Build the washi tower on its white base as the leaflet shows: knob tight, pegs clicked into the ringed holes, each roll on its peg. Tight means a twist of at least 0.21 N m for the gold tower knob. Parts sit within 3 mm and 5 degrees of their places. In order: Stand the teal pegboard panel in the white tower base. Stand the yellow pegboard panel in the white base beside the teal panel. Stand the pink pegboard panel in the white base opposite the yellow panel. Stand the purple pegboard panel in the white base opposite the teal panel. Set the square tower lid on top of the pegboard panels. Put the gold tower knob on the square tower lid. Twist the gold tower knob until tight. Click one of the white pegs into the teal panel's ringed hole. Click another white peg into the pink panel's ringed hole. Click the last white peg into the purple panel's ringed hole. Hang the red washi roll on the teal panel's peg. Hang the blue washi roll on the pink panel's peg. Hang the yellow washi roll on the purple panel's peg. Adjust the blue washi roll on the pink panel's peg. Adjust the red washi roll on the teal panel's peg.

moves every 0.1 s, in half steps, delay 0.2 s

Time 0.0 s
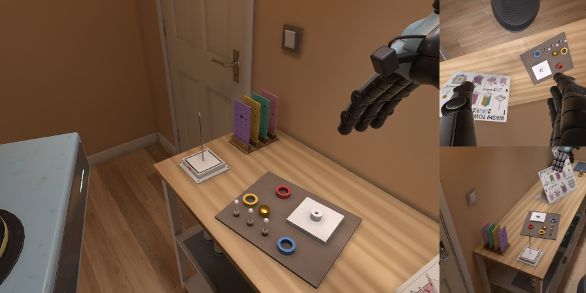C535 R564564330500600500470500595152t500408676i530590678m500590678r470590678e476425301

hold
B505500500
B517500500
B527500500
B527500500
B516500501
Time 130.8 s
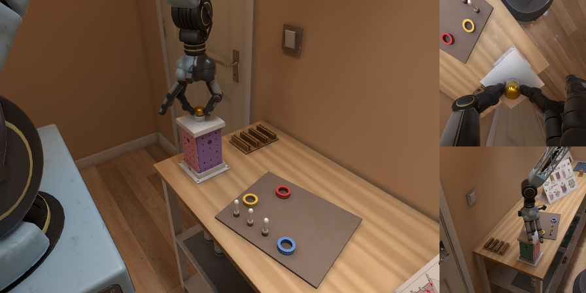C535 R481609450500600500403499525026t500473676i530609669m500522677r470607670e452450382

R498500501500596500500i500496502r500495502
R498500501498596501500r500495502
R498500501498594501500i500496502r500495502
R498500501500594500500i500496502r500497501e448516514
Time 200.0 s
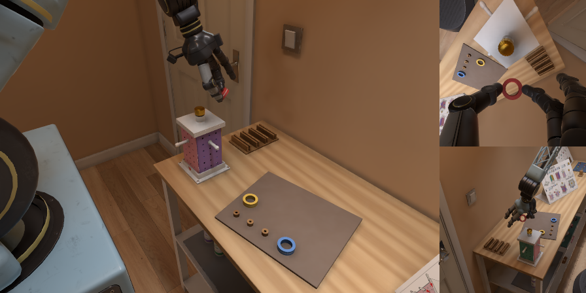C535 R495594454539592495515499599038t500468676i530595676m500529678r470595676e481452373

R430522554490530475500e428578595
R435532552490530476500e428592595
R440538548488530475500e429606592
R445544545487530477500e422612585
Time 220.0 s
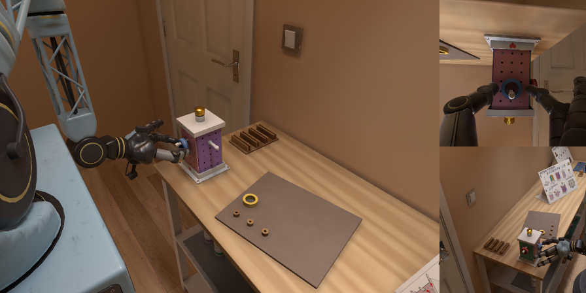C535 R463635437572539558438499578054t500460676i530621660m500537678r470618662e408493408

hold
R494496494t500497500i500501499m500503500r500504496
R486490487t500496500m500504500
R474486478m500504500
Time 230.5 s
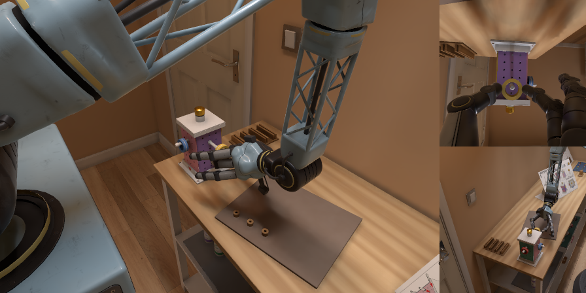C535 R500633424443538573421498439040t500466676i530599674m500529678r470599675e537491355

Rt500507498m500489497r500498501
Rt500504499m500494498r500499500
R498500501t500505499i500502499m500493498r500502499
R491502508503502501500t500506499i500501500m500491498r500501500
R484504516t500507498m500489497
R483504522503500501500t500508498i500499501m500488497r500498501
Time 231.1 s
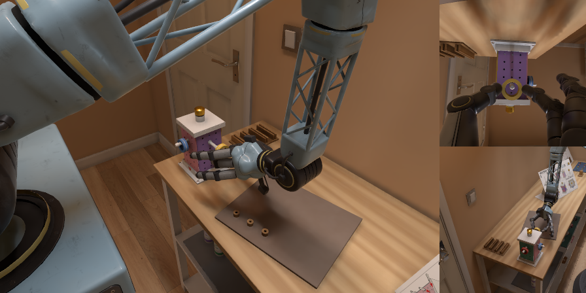C535 R500632424443538573421498439039t500466676i530596675m500529678r470596676e537491355

R484502523t500509498i500498501m500486496
R484502523
R485504522t500510498m500485496
R488506519
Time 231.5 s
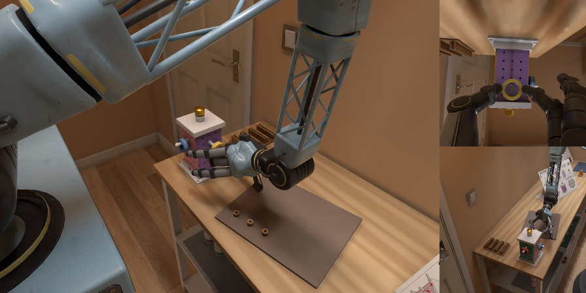C535 R497633428443537573421499439039t500466676i530596676m500528678r470596676e537493357

R491508512t500507499i500499500m500490498r500499500
R495508507t500504499i500501500m500494499r500501499
R496506505i500504498r500504498
Ri500506497r500506497
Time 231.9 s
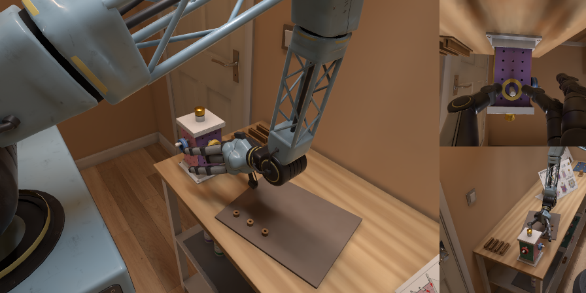C535 R494634432443537573421499439038t500467676i530595676m500528678r470595676e536495359

Rr500506498
hold
Rt500503500m500495499r500501499
Rt500501500i500499501m500499500r500498501
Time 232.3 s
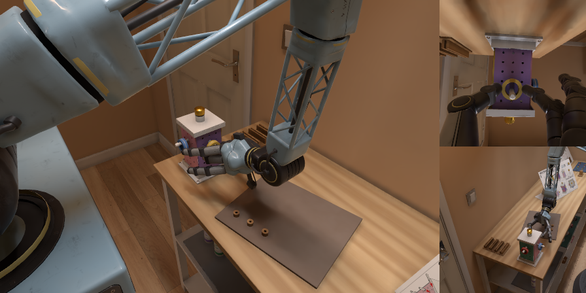C535 R493635432443537574421499439040t500466676i530599674m500529678r470599674e536496359

Rt500499500m500501500r500497501
hold
Rt500499500m500501500
Rt500499500i500499500m500501500
Rt500496500m500503500
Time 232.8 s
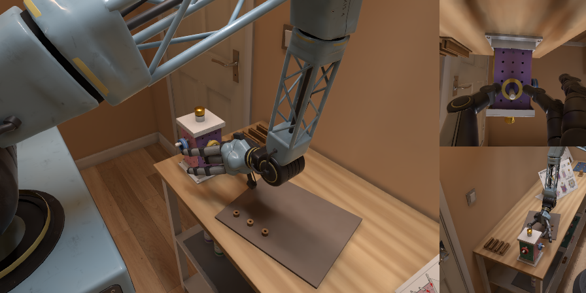C535 R493635432443537574421499439043t500465676i530599674m500531679r470599674e536496359

Rt500494500i500509495m500507500r500510495
Ri500518489r500518489
Rt500497500i500520488r500519488
Rt500499500i500515489r500516489
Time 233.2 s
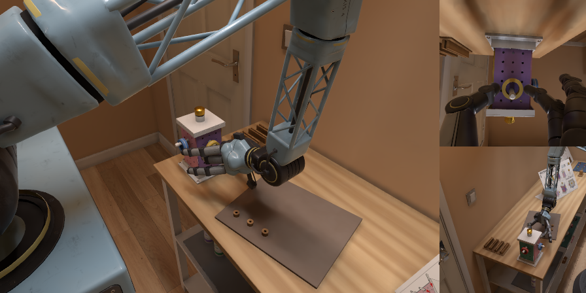C535 R493635432443537574421499439050t500461676i530603672m500535679r470603672e536496359

Rt500501500i500510492r500511492
Ri500506495
Rr500503497
Ri500502498
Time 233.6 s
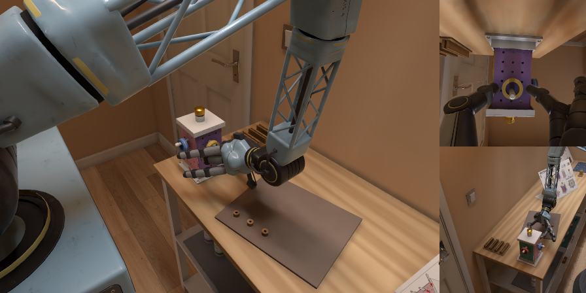C535 R493635432443537574421499439055t500460676i530621660m500538679r470623659e536496359

Rr500502498
Rr500504496
Ri500501499
hold
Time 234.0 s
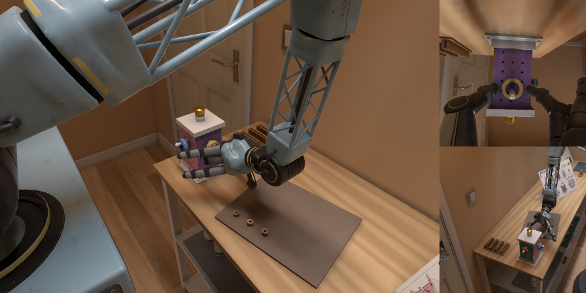C535 R493635432443537574421499439054t500460676i530624657m500538679r470622660e536496359

hold
R505496493
R512492484
R522488471e503488485
R532486459e506484478
R541482446e510482466
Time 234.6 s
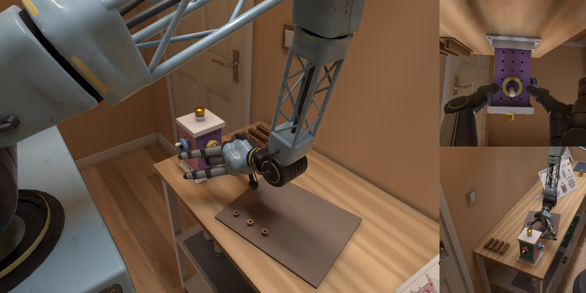C535 R495634430443537574421499439054t500460676i530625657m500538679r470622660e536495358

R548480435t500499500e513480458
R555480427t500495500m500504500e513480455
R553482428t500492500m500508500e514482457
R546484436t500490500m500510500e511486463
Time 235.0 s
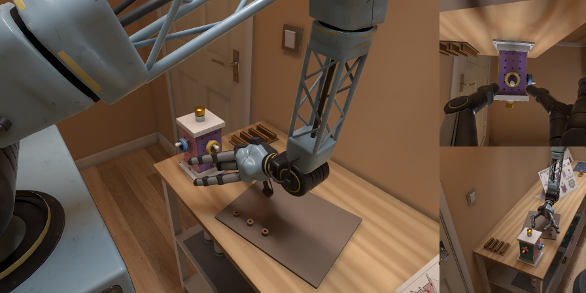C535 R504630418443537574421499439055t500460676i530625657m500538679r470622660e538491352

R537488448
R524492465
R517496478
hold
